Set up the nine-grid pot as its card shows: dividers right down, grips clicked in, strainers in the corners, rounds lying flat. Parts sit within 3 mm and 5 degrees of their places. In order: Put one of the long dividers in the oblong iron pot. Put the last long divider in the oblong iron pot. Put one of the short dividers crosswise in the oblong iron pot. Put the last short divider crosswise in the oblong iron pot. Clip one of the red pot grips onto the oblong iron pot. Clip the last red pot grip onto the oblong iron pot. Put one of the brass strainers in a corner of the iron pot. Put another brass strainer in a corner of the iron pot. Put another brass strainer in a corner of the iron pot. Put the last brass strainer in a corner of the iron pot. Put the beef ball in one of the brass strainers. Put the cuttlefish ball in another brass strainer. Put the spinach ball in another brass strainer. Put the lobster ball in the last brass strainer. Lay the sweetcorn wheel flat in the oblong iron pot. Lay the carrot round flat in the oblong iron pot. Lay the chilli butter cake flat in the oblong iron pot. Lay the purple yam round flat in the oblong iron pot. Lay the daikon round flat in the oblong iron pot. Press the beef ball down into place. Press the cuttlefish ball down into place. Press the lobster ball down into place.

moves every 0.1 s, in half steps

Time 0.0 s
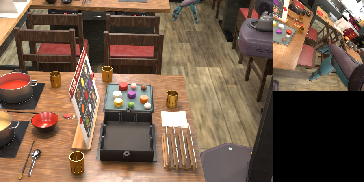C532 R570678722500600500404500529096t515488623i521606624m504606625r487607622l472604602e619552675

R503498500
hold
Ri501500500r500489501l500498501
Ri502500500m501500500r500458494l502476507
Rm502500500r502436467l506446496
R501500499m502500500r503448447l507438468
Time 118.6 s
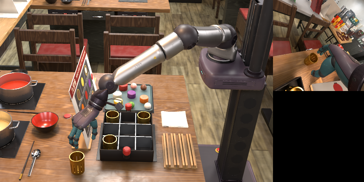C532 R454728526493600494427491432070t515504624i523589625m507589625r490540566l478539559e551642587

R444538459
R470538476
hold
R497512497
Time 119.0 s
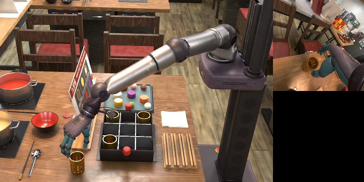C532 R448733522492599492429489430070t515504624i523589625m507589625r490540566l478539559e544657588

hold
hold
hold
R503510503
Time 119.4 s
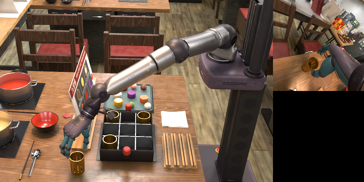C532 R448734522492599492429488430070t515504624i523589625m507589625r490540566l478539559e544658588

R504522504499500501500
R504532504
R503536503
R504532502
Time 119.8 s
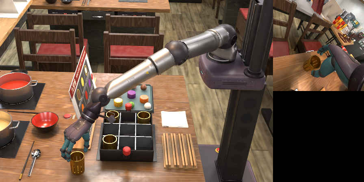C532 R448739522491599491429488430070t515504624i523589625m507589625r490540566l478539559e544661588

R504524502
R503514503
hold
R501500501
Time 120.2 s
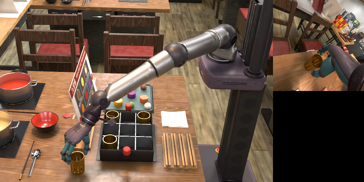C532 R448742522491599491429488430070t515504624i523589625m507589625r490540566l478539559e543663589

Rt500506500i500494500m500495500
hold
Rm500495500
Rt500505500i500495500m500495500
Rt500505500i500495500m500495500
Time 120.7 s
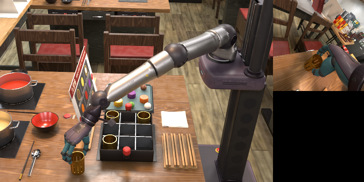C532 R448742522491599491429488430057t515510624i523583625m507583625r490540566l478539559e543664589

Ri500495500m500495500
Rt500499500i501500500m500495500
Rt501502500i500499500m500499500
Rt501507500i500497500m500498500r500501498l501500499
Rt501511499i499496500m500498499r500500497l501500497
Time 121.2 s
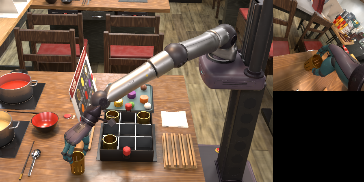C532 R448742522491599491429488430053t515512624i524580625m507580626r490540565l479539559e543664589

R503494503t500509499
R503478503t500510499i500495500m500495499r500500497
R505454503t500509499r500500497l500500498
R512420505l501500498e514434495
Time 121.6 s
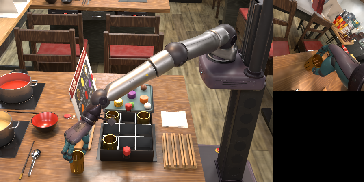C532 R448740522491599491429488430051t515514624i524580626m507580625r490540562l479539556e544662588

R522394510r500500497l500501498e526404496
R543382518l500501498e539376495
R564386523500498500500e552362501
R583404530500488500500r500501498l500501498
